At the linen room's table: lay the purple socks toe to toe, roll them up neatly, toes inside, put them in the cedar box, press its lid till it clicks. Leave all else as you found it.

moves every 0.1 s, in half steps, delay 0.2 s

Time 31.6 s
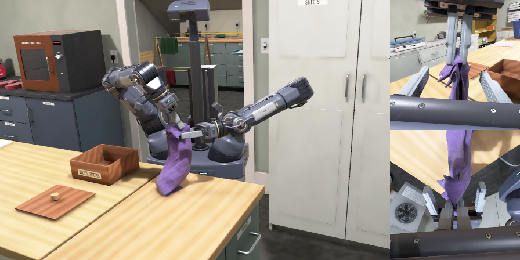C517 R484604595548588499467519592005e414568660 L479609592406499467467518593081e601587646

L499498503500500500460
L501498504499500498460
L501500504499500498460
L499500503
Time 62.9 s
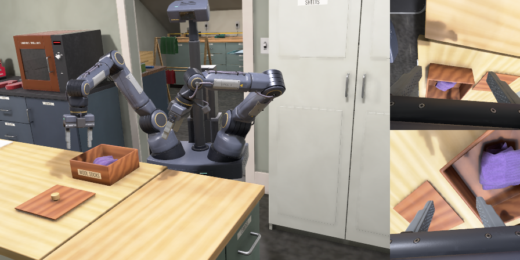C517 R378628615491599486591514539070e400558697 L470614611455589506471492405110e570575630

R482524418490566488500
R482524418491566490500
R483522421491562490500
R485520427491558492500
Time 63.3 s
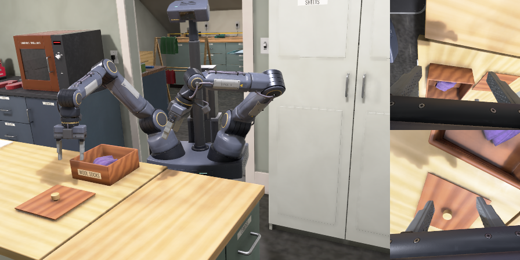C517 R374633597492598484599507492070e396566680 L470614611455589506471492405110e570575630

R489514447494544494500
R495508464494528496500
R498502486496514499500
R499500498498504501500
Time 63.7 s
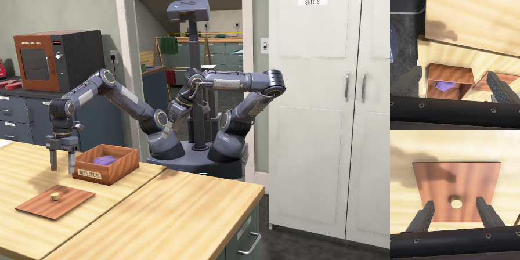C517 R371637583491598483590501456070e396573669 L470614611455589506471492405110e570575630

R501498502
hold
hold
hold
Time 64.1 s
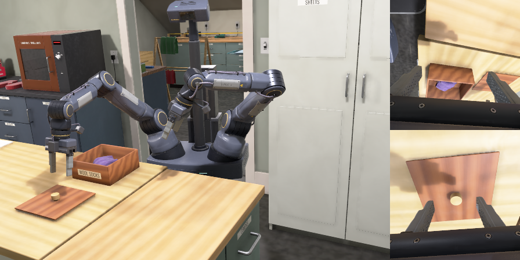C517 R371637582491598482588500453070e397573668 L470614611455589506471492405110e570575630

hold
L503500501
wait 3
R495514491500500500485
R488534476
R480558462
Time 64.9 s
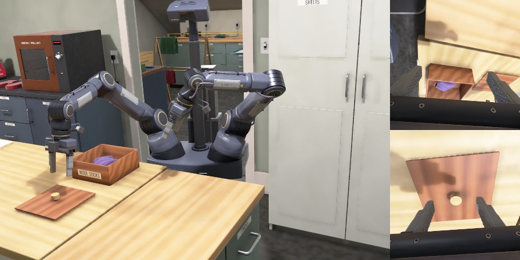C517 R371637582491598482589500453070e396574667 L470614611455589506471492405110e570575630

R475568455
R481564466498500501500
R489552480e488538476
R495536491e489526487
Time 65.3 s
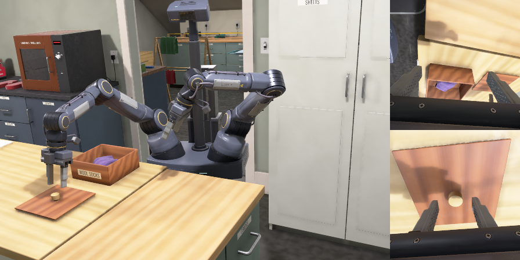C517 R366650573491598482588500453055e395584658 L470615611455589506471492405110e570575630

R498524494
R499512498
hold
hold
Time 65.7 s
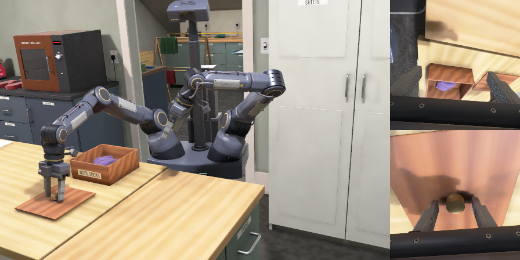C517 R365657571491598481589500454055e393588656 L470614611455589506471492405110e570575630

R503496503500500500460
R503498501500500500460
R503498501500500500460
R501498502500500500460
R501496502500500500463
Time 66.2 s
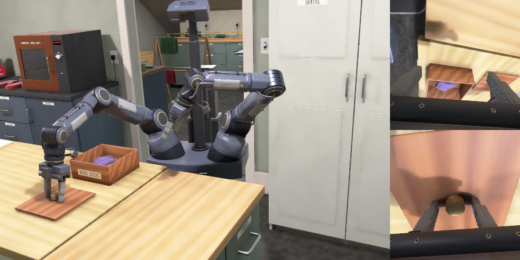C517 R365658571491598482589500453044e393588656 L470614611455589506471492405110e570575630

hold
hold
hold
hold
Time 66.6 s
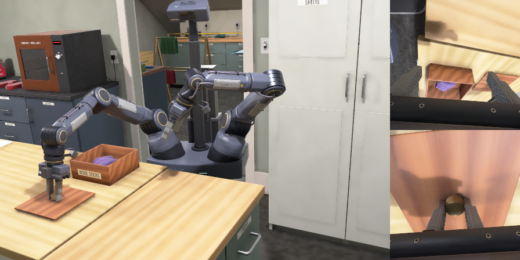C517 R365657571491598482589500453028e393588656 L470614611455589506471492405110e570575630

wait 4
R503496503
hold
hold
hold
R501486502
R501470502
R503446503
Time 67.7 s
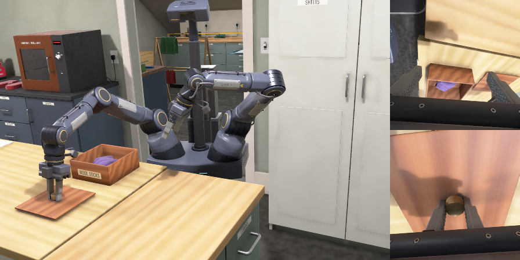C517 R365657571491598482589500453028e393587656 L470614611455589506471492405110e570575630

R504428507
R507412515
R514410525
R524420541
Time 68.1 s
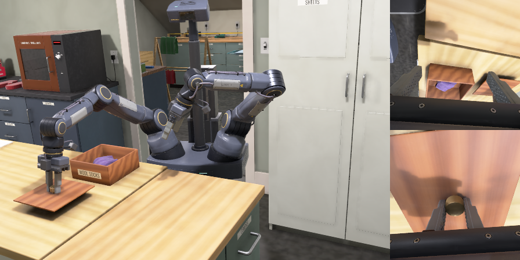C517 R365646572491598482589500454028e395583658 L470615611455589506471492405110e570575630

R532436559
R541458575
R546476586
R549490594
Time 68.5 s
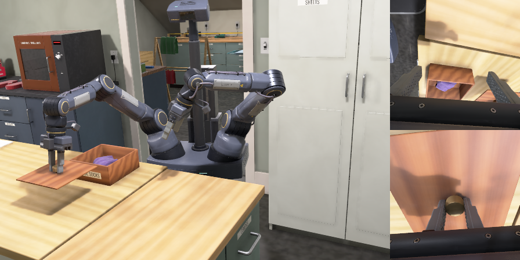C517 R371631581490598481589500454028e398570670 L470615611455589506471492405110e570575630

R552496597
R552498597
R552498597
R552500597
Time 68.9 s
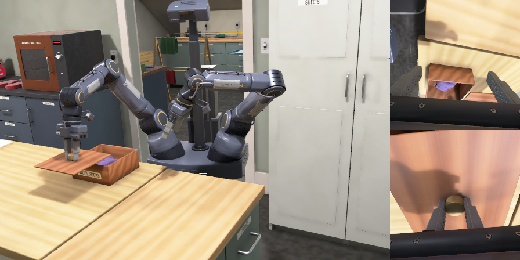C517 R381629600490598481589500453028e402559690 L470614611455589506471492405110e570575630

R551500593
R546506586
R541512577
R533518565
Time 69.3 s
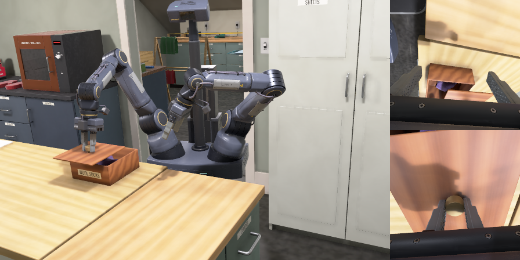C517 R391629620490598481588500453028e410552708 L470614611455589506471492405110e570575630

R528520554
R520516536
R514510523
R506504513
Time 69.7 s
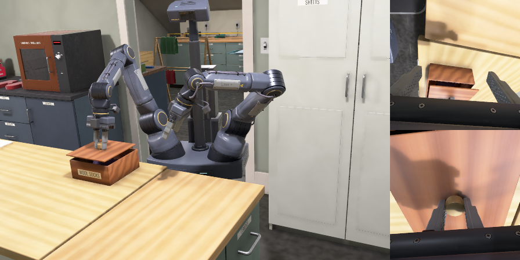C517 R398634632491598482589500453028e415551717 L470614611455589506471492405110e570575630

hold
hold
hold
hold
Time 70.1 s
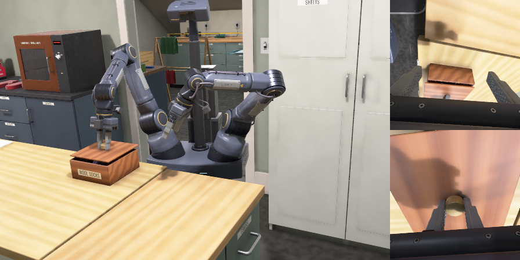C517 R399635634491598482589500453028e415550718 L470615611455589506471492405110e570575630

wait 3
R497502497
R493508492
R494510494
R497510499
R501510504
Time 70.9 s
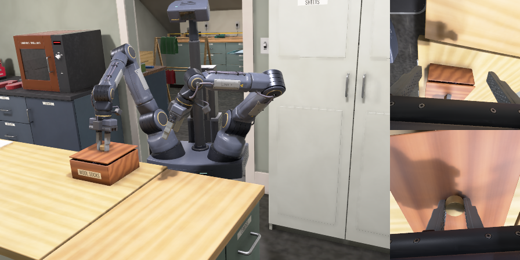C517 R397636633491598482589500453028e414551716 L470615611455589506471492405110e570575630

R501512504
R501510502
R501514502
hold
